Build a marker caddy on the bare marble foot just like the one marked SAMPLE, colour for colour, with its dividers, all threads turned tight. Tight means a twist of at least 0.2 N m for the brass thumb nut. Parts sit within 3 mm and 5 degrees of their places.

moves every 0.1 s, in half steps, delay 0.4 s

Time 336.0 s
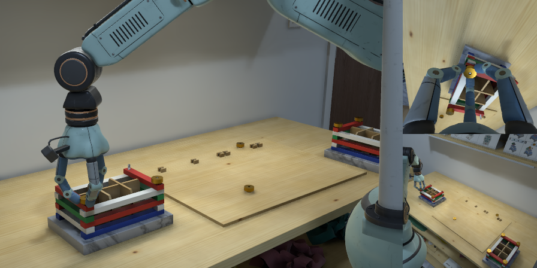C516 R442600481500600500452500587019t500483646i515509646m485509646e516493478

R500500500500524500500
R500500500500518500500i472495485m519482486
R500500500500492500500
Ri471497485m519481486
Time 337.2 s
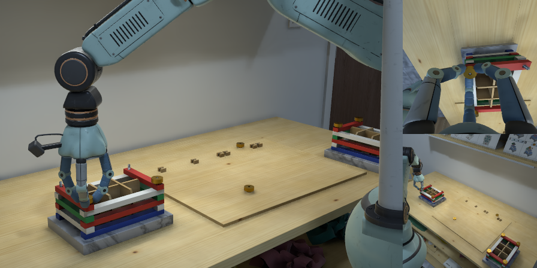C516 R442600481499600500492500600019t500483646i515508646m483507647e517493478

R503500500501524499500
R503500500500524500500
R503500500500524500500m523486484
R503500500500524500500
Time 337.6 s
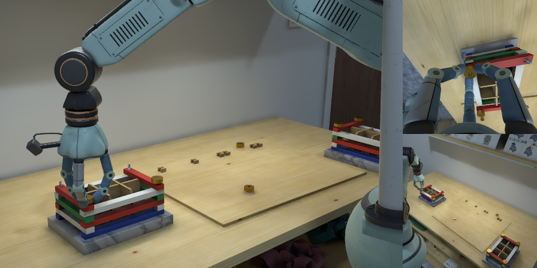C516 R442600481500600500506500600019t500483646i515509646m483508646e516493478

R503500500500524500500
R503500500500524500500
R503500500500526500500
R503500500500524500500
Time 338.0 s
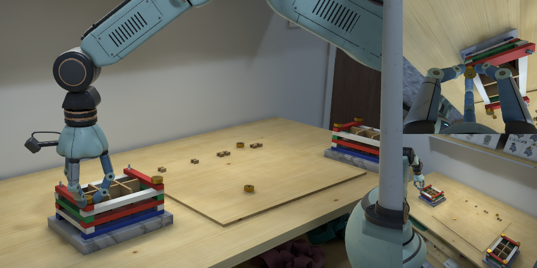C516 R442600481500600500526500597019t500483646i515509646m483508646e516494478

R503500500500524500500
R503500500501524499500
R503500500501524499500
R503500500500524500500
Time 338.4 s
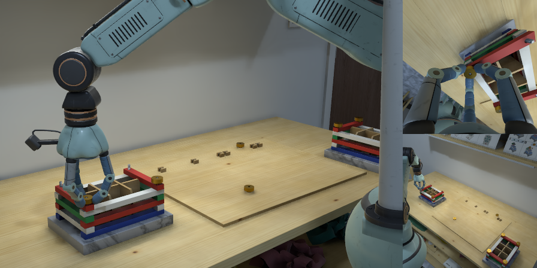C516 R442600481500600500543500590019t500483646i515509646m484509646e516494478

R503500500500524500500
R503500500500526500500
R503500500500526500500
R503500500500524500500
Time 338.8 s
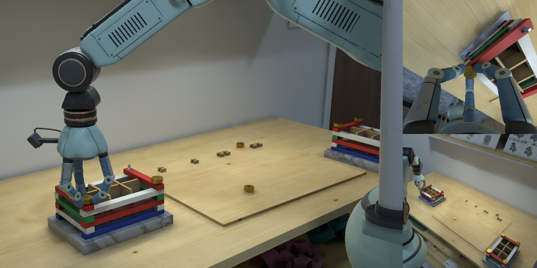C516 R442600481500600501557499582019t500483646i515508646m484509646e516494477

R503500500500524500500
R503500500500526500500
R503500500500526500500
R503500500500524500500
